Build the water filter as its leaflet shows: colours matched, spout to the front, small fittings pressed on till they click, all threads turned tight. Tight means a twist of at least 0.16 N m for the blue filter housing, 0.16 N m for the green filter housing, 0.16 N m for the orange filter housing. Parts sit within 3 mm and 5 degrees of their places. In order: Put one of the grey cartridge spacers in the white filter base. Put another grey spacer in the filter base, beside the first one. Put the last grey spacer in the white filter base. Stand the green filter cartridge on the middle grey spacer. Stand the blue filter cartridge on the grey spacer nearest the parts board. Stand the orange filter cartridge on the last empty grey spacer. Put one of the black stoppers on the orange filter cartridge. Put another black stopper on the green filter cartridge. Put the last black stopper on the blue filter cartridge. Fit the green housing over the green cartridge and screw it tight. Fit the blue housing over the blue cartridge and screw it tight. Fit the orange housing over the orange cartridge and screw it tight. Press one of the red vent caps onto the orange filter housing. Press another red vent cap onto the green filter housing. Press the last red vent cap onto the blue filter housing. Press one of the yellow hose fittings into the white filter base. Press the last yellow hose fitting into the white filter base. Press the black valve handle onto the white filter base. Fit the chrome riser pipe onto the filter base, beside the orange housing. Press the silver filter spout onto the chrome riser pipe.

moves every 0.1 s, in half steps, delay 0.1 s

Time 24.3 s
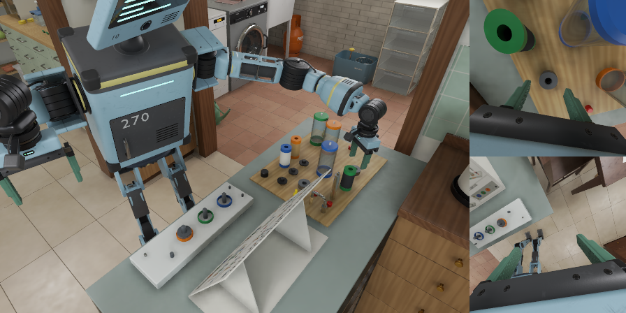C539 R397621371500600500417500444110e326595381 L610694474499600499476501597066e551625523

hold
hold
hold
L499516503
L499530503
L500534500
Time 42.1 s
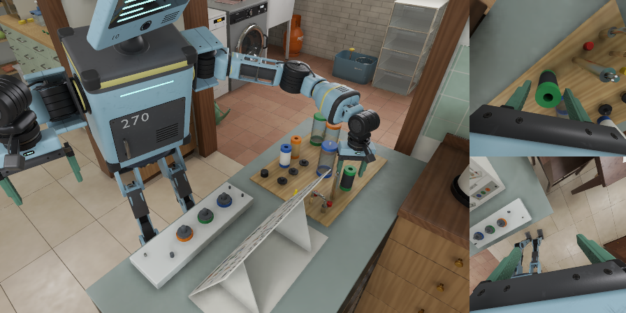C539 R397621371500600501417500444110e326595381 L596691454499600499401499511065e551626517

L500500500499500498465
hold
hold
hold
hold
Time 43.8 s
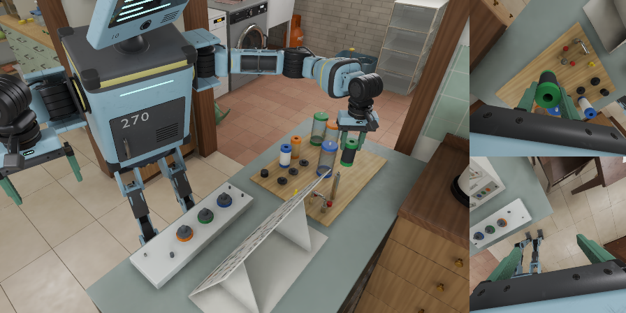C539 R397621371500600500417500444110e326595381 L588658452500600499401500511040e552614521

L402478469501500502500
L399494469
L398502467e500500486
L397510468e500502486
L398514467e499506477
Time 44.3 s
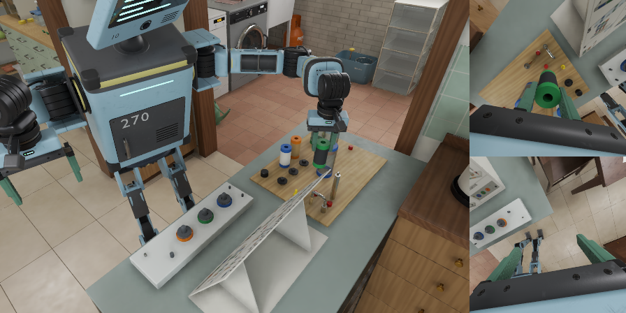C539 R397621371500600500417500444110e326595381 L561654444500600500401500511040e552613521

L399518469e497510471
L399516469e495508465
L399518469e495508457
L399518469
L399518469
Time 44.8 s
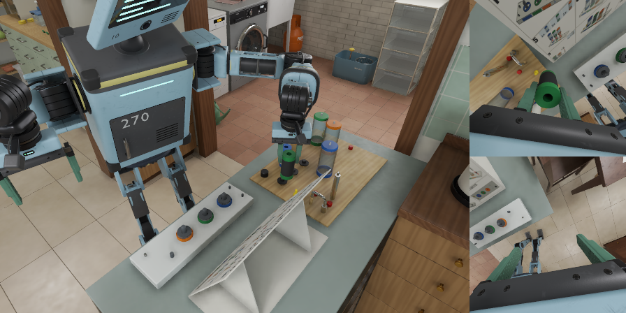C539 R397621371500600501417500444110e326595381 L534659436500600500401500511040e551615512

L399514469
L399518469
L401518470
L401516470e473506431
L399516469e468504427
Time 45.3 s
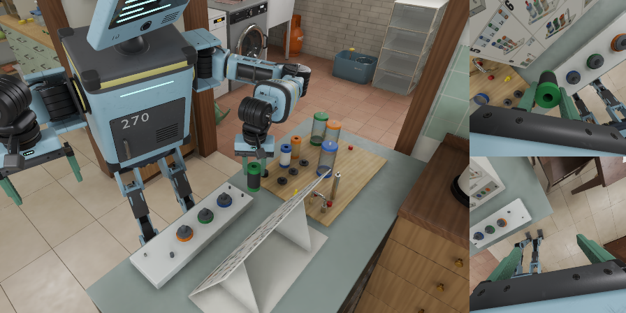C539 R397621371500600500417500444110e326595381 L507664428500600500401500511040e547619496

L399516469e461508425
L399518469e457512425
L401516468
L405518470
L424514476
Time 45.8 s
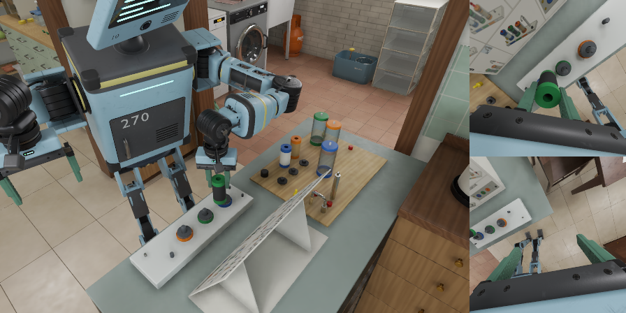C539 R397621371500600500417500444110e326595381 L480668420500600500401500511040e536621476

L446508484
L473504492
hold
hold
hold
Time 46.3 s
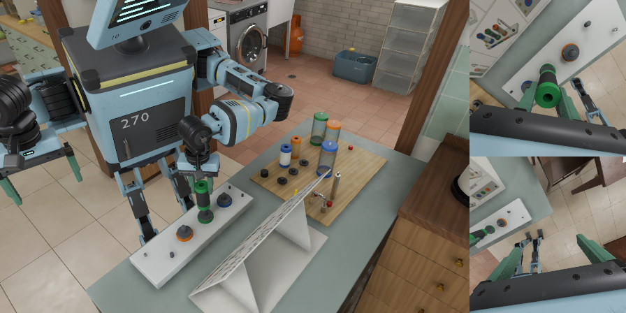C539 R397621371500600500417500444110e326595381 L471670417500600500401500511040e529623467

L501508502
L501520502
L501530502
L502532499
L500534500
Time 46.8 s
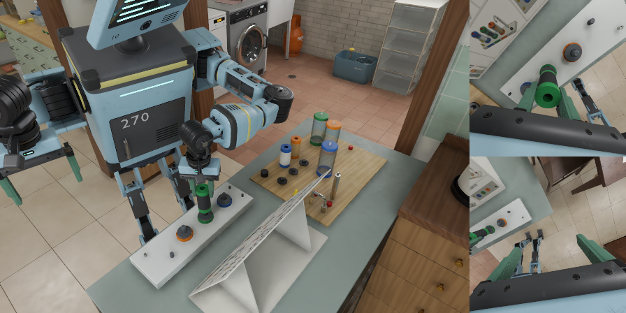C539 R397621371500600500417500444110e326595381 L471675417500600500401500511040e529625468

L500532500500500500513
L500520500
L500506500
hold
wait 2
L500474500
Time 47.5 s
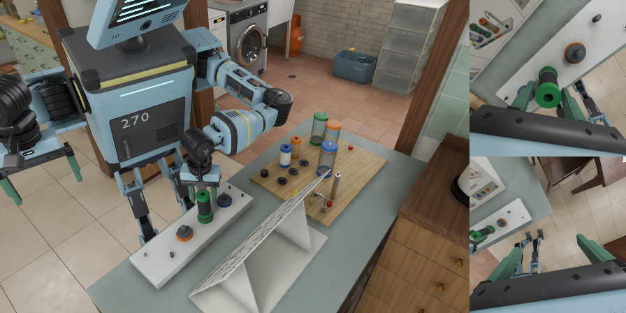C539 R397621371500600500417500444110e326595381 L471680417500600500401500511053e529629469

L503446501e504464495
L505420504
L512410511500498500511
L530422530
L552446552
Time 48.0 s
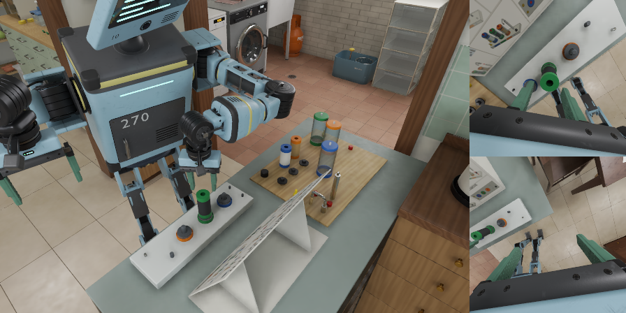C539 R397621371500600500417500444110e326595381 L472665418500600500401500510056e530620469

L568476565
L574498571
L572514572
L570522571
L571526570e538504602
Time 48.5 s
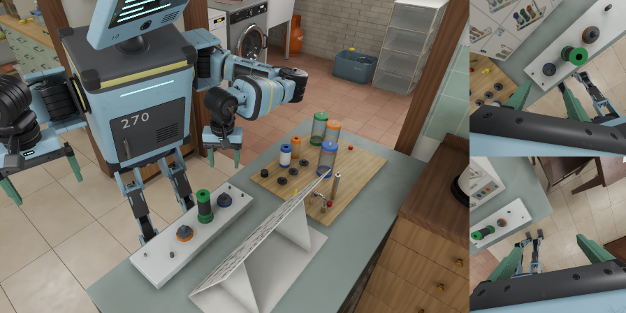C539 R397621371500600501417500444110e326595381 L489659435500600499401500510064e544618488

L571526570
L571524570
L571526570
L571526570
L571524570
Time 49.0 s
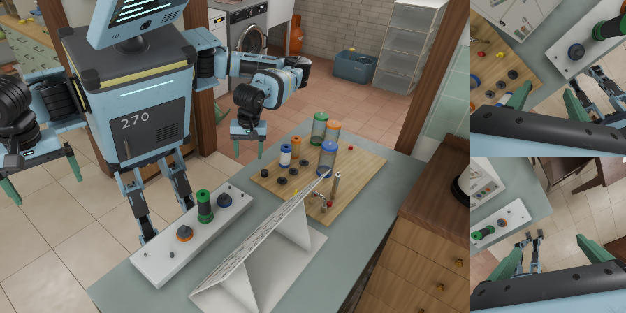C539 R397621371500600501417500444110e326595381 L508666453499600499401500510064e551620518

L571524570502500499500
L570526571
L571526570
L571524570
L571524570
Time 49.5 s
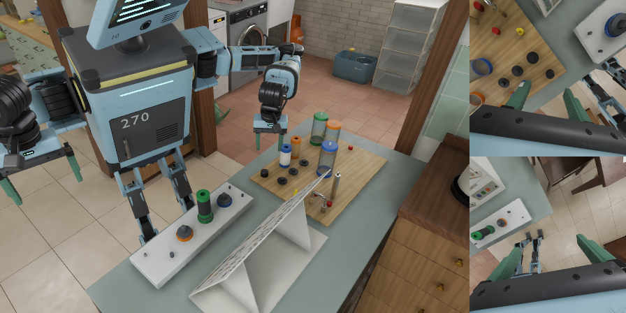C539 R397621371500600501417500444110e326595381 L528673472500600500401500510064e549618547

L569524567
L556520554
L537514538
L519506518
hold
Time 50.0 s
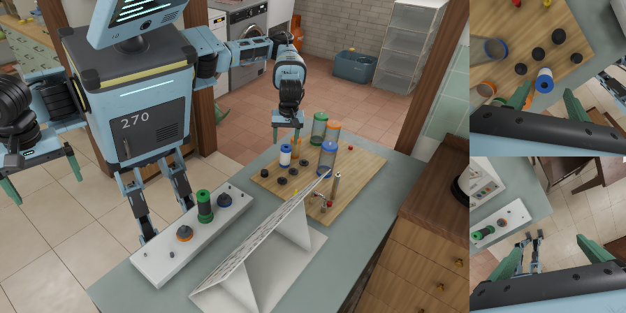C539 R397621371500600500417500444110e326595381 L543678487500600500401500510064e542613564

hold
hold
L502528499
L502554499500502500500
L500560500
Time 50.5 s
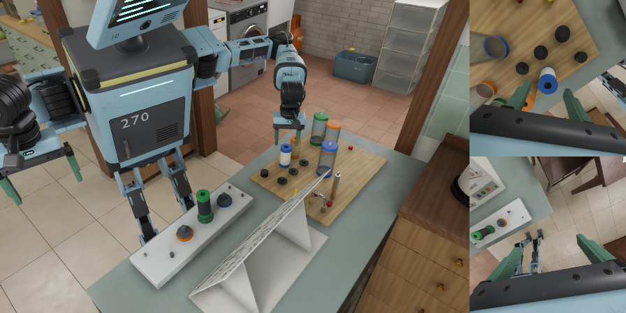C539 R397621371500600500417500444110e326595381 L544682488500600500401500510064e542613565

L500546500
L500526500
L500508500
hold
L500500500500500500465
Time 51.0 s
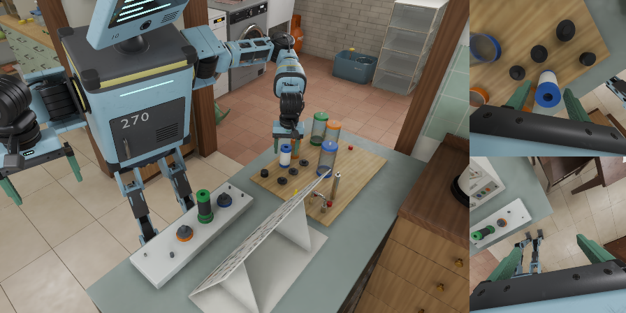C539 R397621371500600500417500444110e326595381 L544691488500600500401500511064e543615563

hold
hold
hold
hold
hold
L494478494
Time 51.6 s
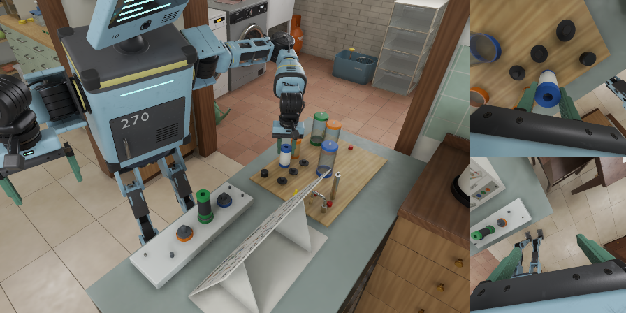C539 R397621371500600500417500444110e326595381 L544691488500600500401500511041e543615563

L486458486
L461458464
L438468443
L430472431e530516427
L429474430e529516418
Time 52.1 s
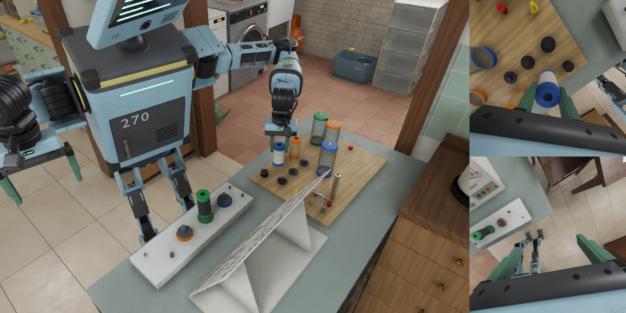C539 R397621371500600500417500444110e326595381 L535682479500600500401500511041e545617557

L427474431e525518408
L427474434e520518405
L428472433
L428474433
L427474431
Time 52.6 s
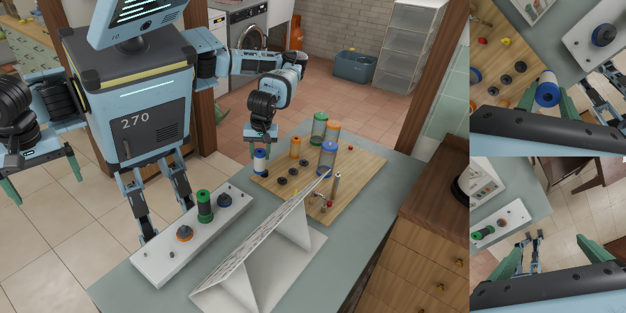C539 R397621371500600500417500444110e326595381 L515675461500600500401500511041e551621532

L427474431
L427474431e486498389
L427474431e478494392
L428476433e470494395
L430484436e466496403
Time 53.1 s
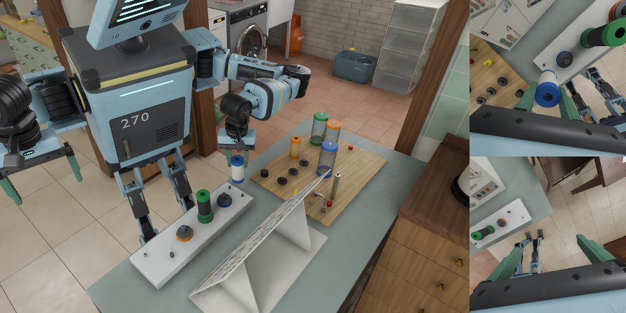C539 R397621371500600500417500444110e326595381 L495668443500600501401500511041e548623502

L449502452
L472518473
L491518489
hold
hold
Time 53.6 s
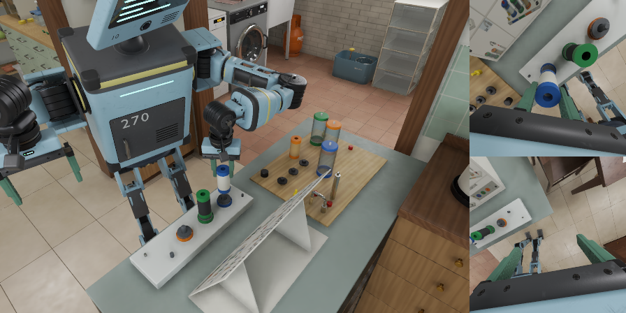C539 R397621371500600500417500444110e326595381 L486669434500600501401500511041e542624486

L500500500
L498502501
L498512501
L497522499
L499530498
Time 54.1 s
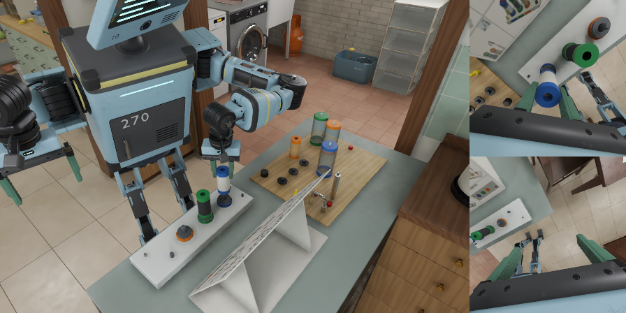C539 R397621371500600500417500444110e326595381 L486671434500600501401500511041e542624486

L500532500
L501534502
L500532500498500501513
L500520500
L500506500
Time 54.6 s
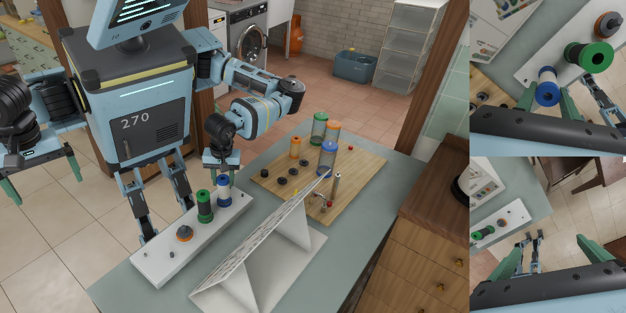C539 R397621371500600500417500444110e326595381 L486679434499600500401499511050e542629487

hold
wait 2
L500472500
L503442501
L509414503
L523406509502500499511
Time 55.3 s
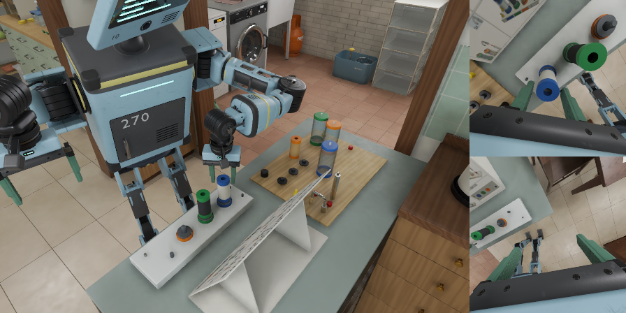C539 R397621371500600500417500444110e326595381 L486674434499600500401499511054e542627487

L554422519
L583454531e535468573
L598486542
L601506550
L597520555500500500500
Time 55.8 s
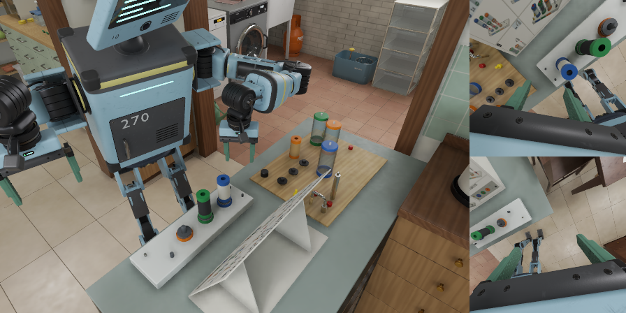C539 R397621371500600501417500444110e326595381 L502658440500600500401500511065e549618500

L592526558
L587530565
L583530570
L579530575
L576528577
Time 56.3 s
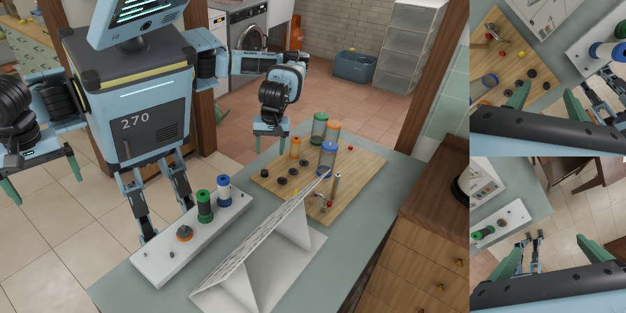C539 R397621371500600500417500444110e326595381 L526664456499600500401499511065e552619530

L570528583
L566528588
L560528592
L556528595
L550528596
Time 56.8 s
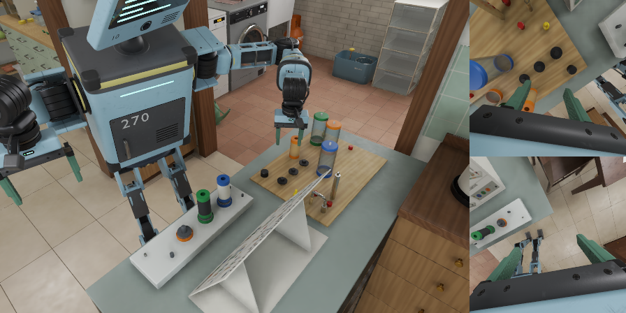C539 R397621371500600500417500444110e326595381 L545672479499600499401499511065e545616557

L543526596
L531520578
L521514553
L511508527
hold
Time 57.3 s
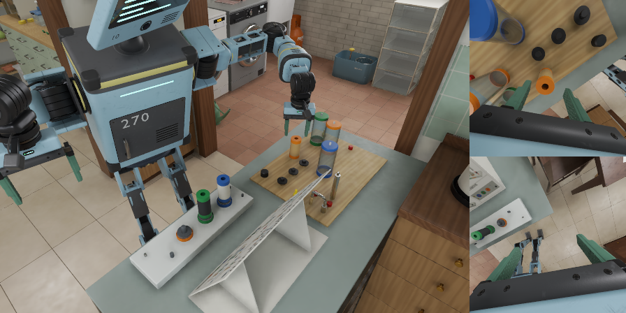C539 R397621371500600500417500444110e326595381 L555678501499600499401500511065e535608574

L500500500
hold
L500504500
L502528499
L503552501
L503558501
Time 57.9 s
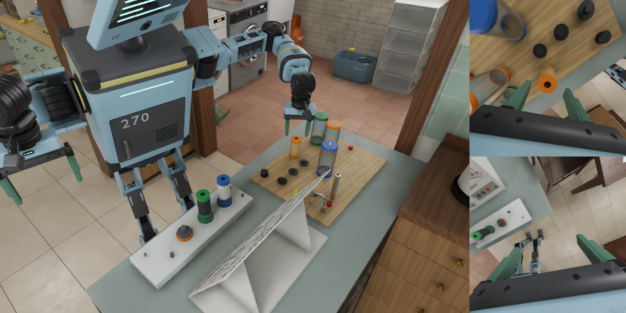C539 R397621371500600500417500444110e326595381 L556681501500600499401500511065e535608574

L500546500
L500526500
L500508500
hold
L498500501500500500465
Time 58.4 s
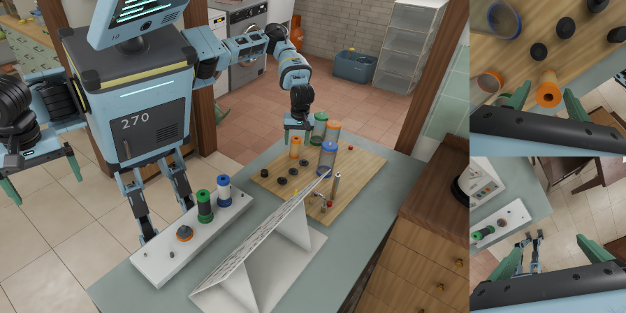C539 R397621371500600500417500444110e326595381 L556691501500600500401500511065e537610572

L500500500
hold
hold
hold
hold
L500472500e496502508
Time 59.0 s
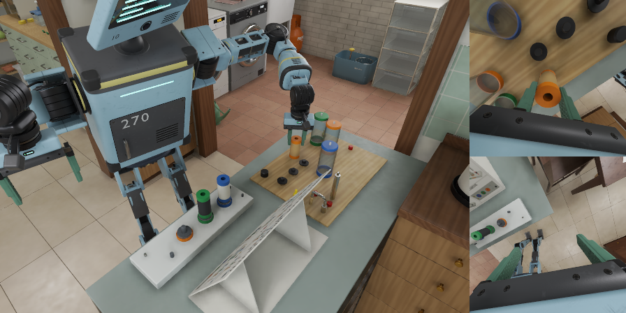C539 R397621371500600500417500444110e326595381 L556691502500600500401500511041e537610572

L497444495
L483436463
L464448432
L454460410
L451468405
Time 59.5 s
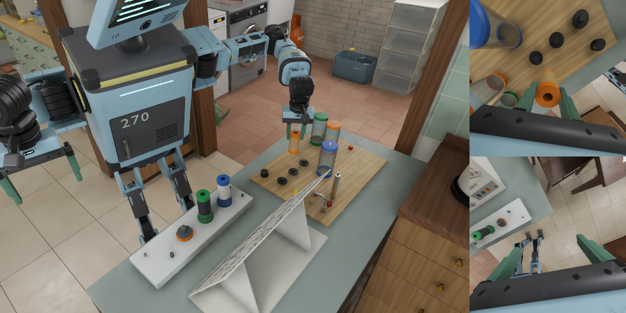C539 R397621371500600500417500444110e326595381 L553679495500600500401500511041e539611570

L446472406
L443472408
L439472409
L437472410e526512396
L436470413e521506395
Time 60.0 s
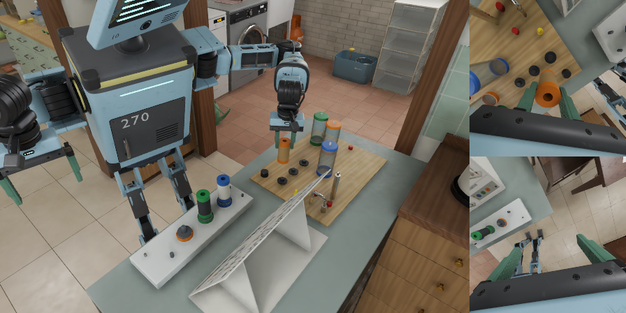C539 R397621371500600500417500444110e326595381 L538671470500600500401500511041e549618547

L435470414e513504390
L431472416
L430470417
L426472422
L424470423
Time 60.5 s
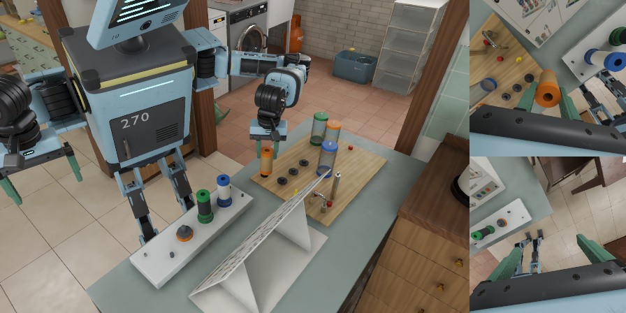C539 R397621371500600500417500444110e326595381 L520663447500600500401500511041e552619517

L423470424e474486392
L419470427e467482394
L416472429e461478399
L415474432e456464406
L415472434e448458412
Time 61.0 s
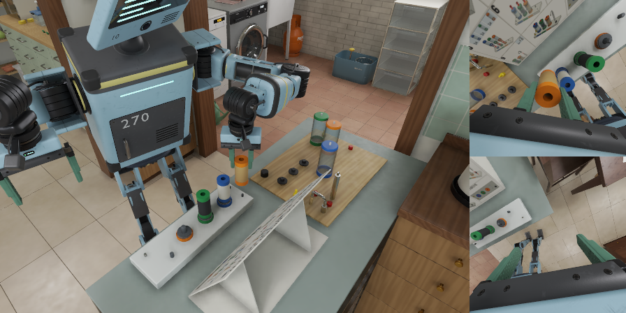C539 R397621371500600501417500444110e326595381 L498655427500600501401500511041e544616488

L412478437e442472414
L410486438e434484417
L408496439e430492422
L408508442e426498429
L410532449e427514438
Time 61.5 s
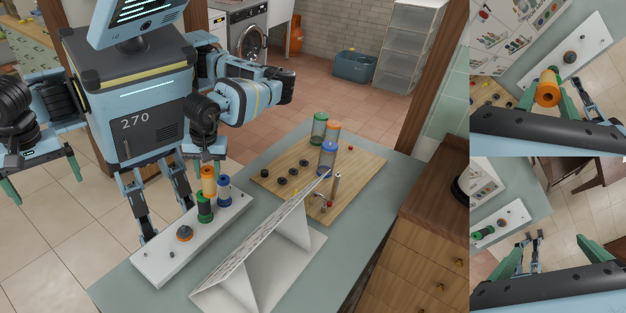C539 R397621371500600500417500444110e326595381 L474650410500600501401500511041e527609465

L424560459e440528454
L444580470
L468576485
L487556495
L497530499
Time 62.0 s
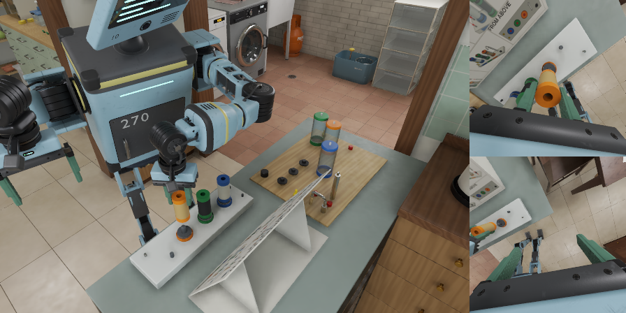C539 R397621371500600500417500444110e326595381 L456665400500600501401500511041e513616453

hold
L503500501
hold
hold
L500500500
L500506500
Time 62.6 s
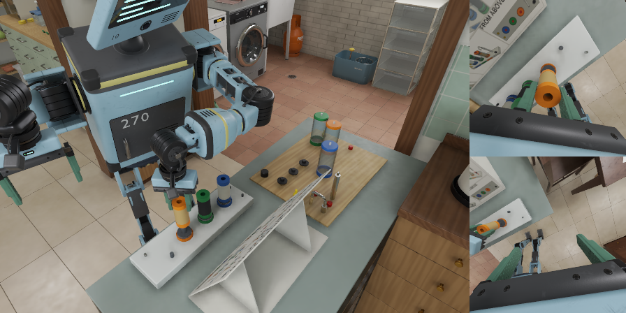C539 R397621371500600500417500444110e326595381 L456669400500600500401500511041e513619453

L497516499
L498526501
L498532501
L500534500
L500534500
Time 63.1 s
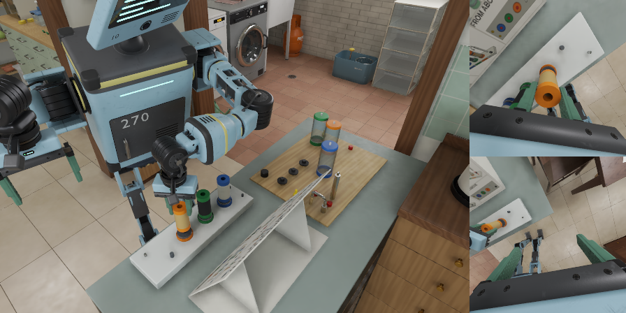C539 R397621371500600500417500444110e326595381 L456675400500600500401500511041e512621454

L500528500500500500512
hold
hold
hold
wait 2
L500472500
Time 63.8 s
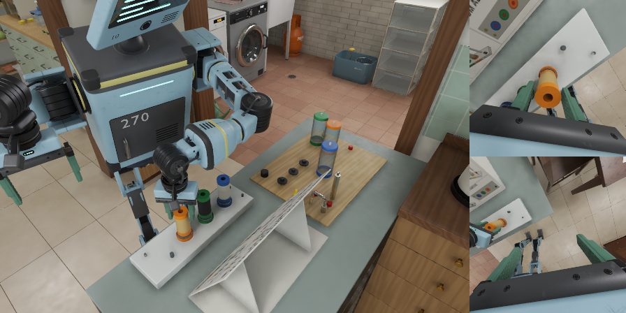C539 R397621371500600500417500444110e326595381 L456680400500600500401500511053e512624454

L501442502e505462497
L508414504
L519406514500500500485
L544422533
L569452552
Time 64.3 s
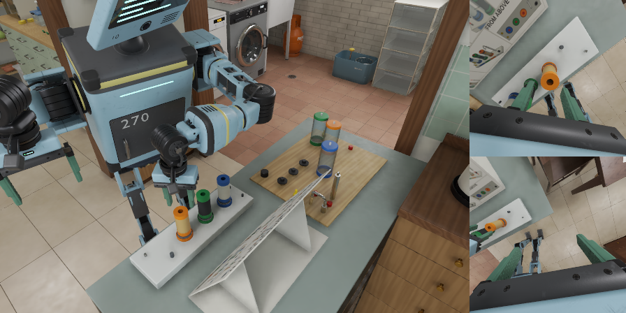C539 R397621371500600500417500444110e326595381 L457664402500600500401500511046e515615454

L586486563
L590508565e576504574
L588522566e572510582
L588526566e565514586
L588530566e560516590
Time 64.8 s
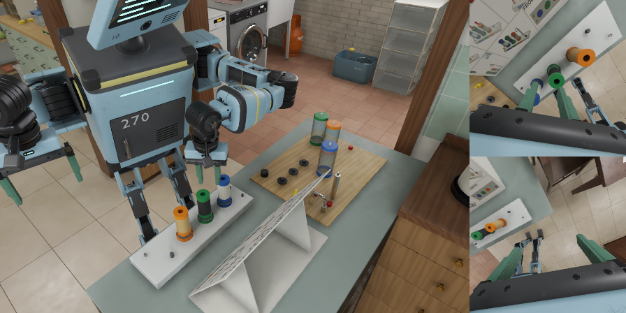C539 R397621371500600500417500444110e326595381 L479660417499600499401500511038e534614472

L588530566
L587528565
L587526565
L587528565
L586530567
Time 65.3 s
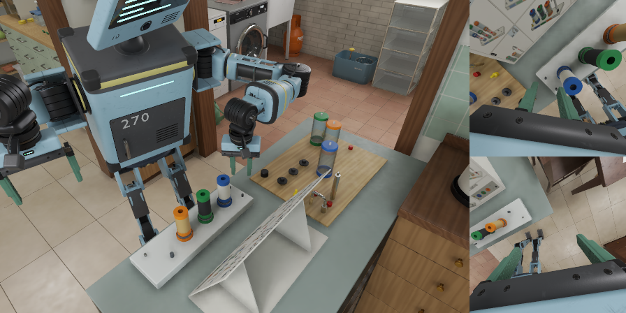C539 R397621371500600500417500444110e326595381 L503667435499600500401499511038e548619498

L587528565e517500604
L587530565502500499500e510496597
L586536563e504500592
L580548562e498508586
L571562551e494510569
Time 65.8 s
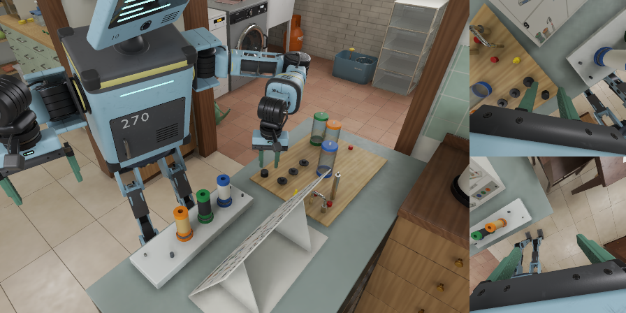C539 R397621371500600501417500444110e326595381 L526676452499600500401499511038e552620525

L557576541e494512548
L535572527
L515554512
L504528502
hold
